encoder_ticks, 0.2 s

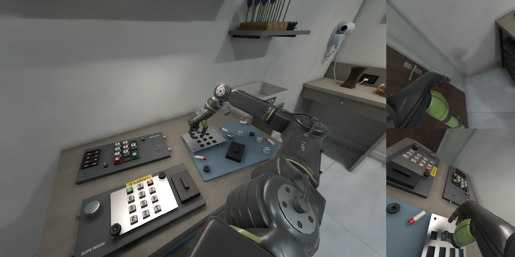R joints 117 102 -107 96 114 -75 -50, 353 -497 75, 0 0 -100, 72 69 0, 12, tips 15 28 124, 15 65 125, 6 43 74, -10 40 66, -22 38 59. L joints 16 87 22 110 88 -92 19, 384 444 227, 0 0 -100, -100 0 0, 96, tips 15 12 123, 21 -106 124, 4 -106 125, -13 -107 122, -28 -104 102. Torso joints 290. Base. Head -54 35. Camera 71 -72 476, 48 -66 -58, -81 -58 0
3376,3205,829,3139,3343,1195,1476,12,15,28,124,15,65,125,6,43,74,-10,40,66,-22,38,59,2230,3034,2302,3304,3045,998,2266,96,15,12,123,21,-106,124,4,-106,125,-13,-107,122,-28,-104,102,290,0,0,2048,1430,2448

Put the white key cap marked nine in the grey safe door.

3397,3290,873,3092,3321,1097,1413,12,15,28,124,15,65,125,6,43,74,-10,41,66,-21,39,60,2230,3036,2301,3303,3046,999,2267,96,15,12,123,21,-106,124,4,-106,125,-13,-107,122,-28,-104,102,290,0,0,2048,1430,2448
